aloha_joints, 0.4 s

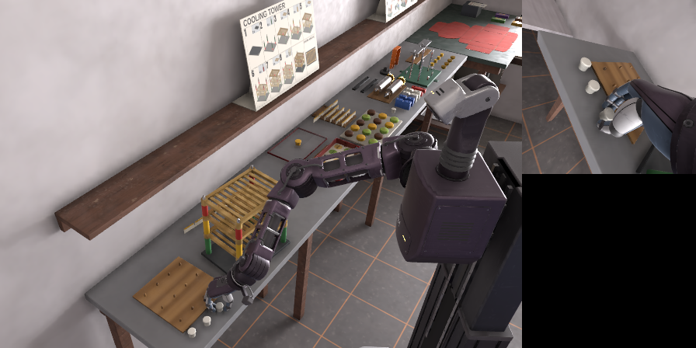R joints 72 10 -114 70 36 -55 95, 571 9 13, 0 0 -100, 100 -7 0, 20, tips 13 23 104, 20 55 105, 5 55 105, -8 34 55, -18 33 50. Torso joints 745. Base. Camera 431 783 1090, 3 -79 -61, -100 -4 1
[1.251, 0.172, -1.984, 1.224, 0.632, -0.954, 1.665, 0.25, 0.013, 0.023, 0.104, 0.020, 0.055, 0.105, 0.005, 0.055, 0.105, -0.008, 0.034, 0.055, -0.018, 0.033, 0.050, 0.745, 0.000, 0.000, 0.000]

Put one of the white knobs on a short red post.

[1.252, 0.173, -1.984, 1.225, 0.632, -0.954, 1.665, 0.12, 0.013, 0.026, 0.104, 0.020, 0.049, 0.105, 0.005, 0.048, 0.105, -0.008, 0.034, 0.055, -0.018, 0.033, 0.050, 0.745, 0.000, 0.000, 0.000]
